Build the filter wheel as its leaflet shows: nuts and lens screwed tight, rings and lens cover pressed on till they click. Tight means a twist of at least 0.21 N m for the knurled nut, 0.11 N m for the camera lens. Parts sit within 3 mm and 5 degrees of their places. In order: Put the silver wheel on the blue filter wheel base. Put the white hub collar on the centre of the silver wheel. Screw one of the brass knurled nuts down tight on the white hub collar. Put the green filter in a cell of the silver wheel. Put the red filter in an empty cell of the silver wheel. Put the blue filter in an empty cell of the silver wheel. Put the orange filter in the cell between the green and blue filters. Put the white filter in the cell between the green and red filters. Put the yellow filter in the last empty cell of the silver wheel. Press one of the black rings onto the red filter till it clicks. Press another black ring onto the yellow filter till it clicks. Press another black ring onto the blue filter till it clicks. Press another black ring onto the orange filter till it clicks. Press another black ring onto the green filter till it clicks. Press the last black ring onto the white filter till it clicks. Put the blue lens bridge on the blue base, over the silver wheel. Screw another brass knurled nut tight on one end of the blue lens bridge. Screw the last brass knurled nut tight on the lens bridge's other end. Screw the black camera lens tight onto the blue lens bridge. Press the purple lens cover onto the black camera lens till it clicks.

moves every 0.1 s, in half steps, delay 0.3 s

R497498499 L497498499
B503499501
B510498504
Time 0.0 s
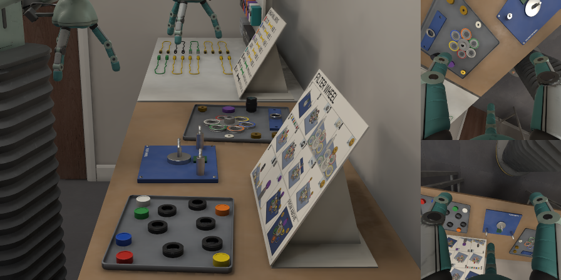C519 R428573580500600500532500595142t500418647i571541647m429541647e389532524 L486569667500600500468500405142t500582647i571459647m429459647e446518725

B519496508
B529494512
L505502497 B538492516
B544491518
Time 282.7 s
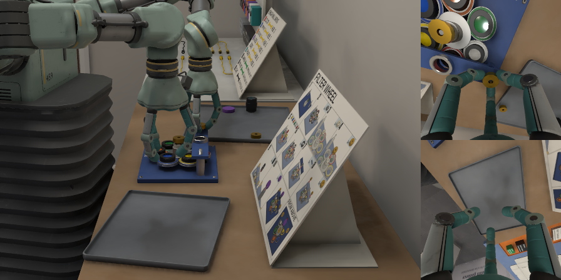C519 R478602530500600500554500416046t500469646i527516647m473515646e419537492 L494622630500600500424500565024t500519646i517489646m483490646e485536694

L498498501498372501500t500503500i502498500m497499500
L498498501498356501500
L497496504498352501500
L497496504500350500500
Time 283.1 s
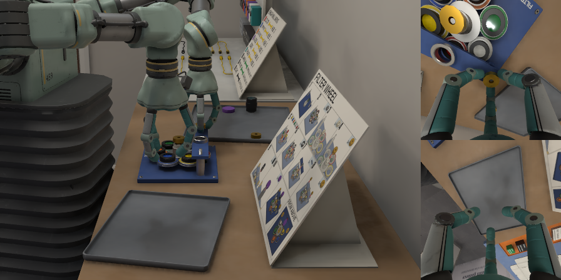C519 R478603530500600500554500416046t500469646i527516647m473515646e419537492 L495622630500600500402500520030t500524646i519488646m480488646e486537695

L497496504500350500500
L499498503500350500500t500501500i502500500m499499500
L498498501500350500500
L498498501500350500500t500501500i502500500
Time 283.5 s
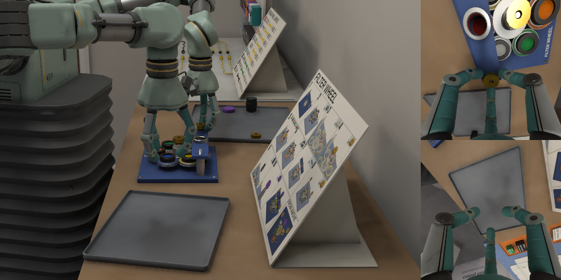C519 R478602530500600500554500416046t500469646i527516647m473515646e419537492 L494622630500600500414500448032t500524646i520487646m479488646e486540696

L498498501500352500500t500501500
L497498504500352500500
L497498504499350498500
L497498504499350498500m499500500
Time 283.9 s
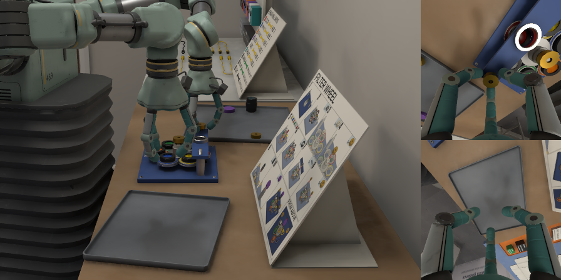C519 R478602530500600500554500416046t500469646i527516647m473515646e419537492 L495622630500600500493500400035t500526646i522487646m478487646e487544697

L498498501499350498500
L498498501498350501500
L498498501498350501500
L499498503498350501500
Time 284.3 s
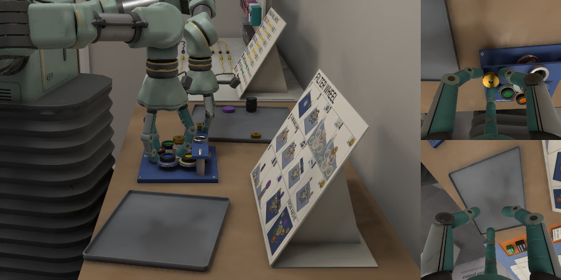C519 R478602530500600500554500416046t500469646i527516647m473515646e419537492 L495622630501600500563499422035t500526646i522487646m478487646e488548699

L497498504500352500500
L497498504500352500500
L496498502500352500500e503524501
L498498501500350500500
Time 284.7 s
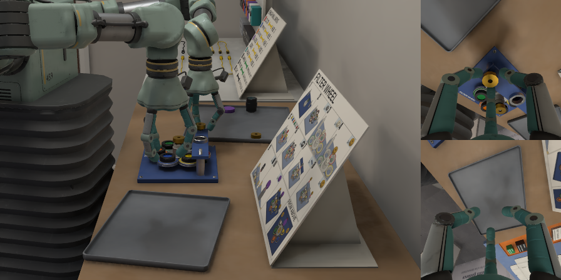C519 R478602530500600500554500416046t500469646i527516647m473515646e419537492 L495622630501600500600499497036t500526646i522487646m477487646e488553700

L498498501498350501500
L498498501498350501500
L499498503498350501500
L498498501500358500500
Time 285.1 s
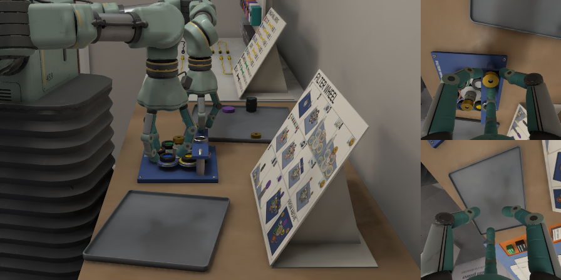C519 R478602530500600500554500416046t500469646i527516647m473515646e419537492 L495622630501600500568500573036t500526646i522487646m477487646e488557700

L499498503500398500500
L496498502500444500500
hold
hold
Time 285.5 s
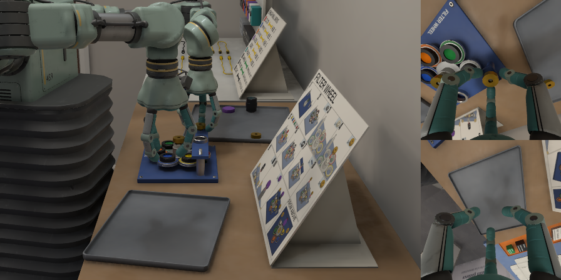C519 R478602530500600500554500416046t500469646i527516647m473515646e419537492 L495622630500600500496500600036t500526646i522487646m477487646e489563700

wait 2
L498498501500502500500t500495500i496502500m504502500
hold
L498498501500504500500i496502500m504502500
L499498503500512500500t500498500i496502500m504502500
